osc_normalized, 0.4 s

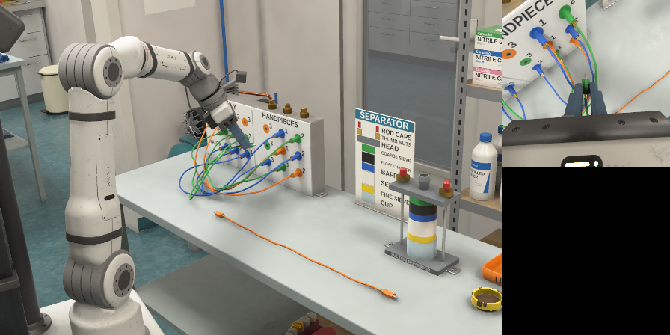R 502 231 164, 47 -17 -87, -33 -95 1, 11. Base. Camera -160 -1192 722, 40 84 -37, 89 -45 -6

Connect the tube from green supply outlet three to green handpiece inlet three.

[0.203, 0.396, -0.118, 0.005, -0.014, 0.573, 0.99, 0.000, 0.000, 0.000]
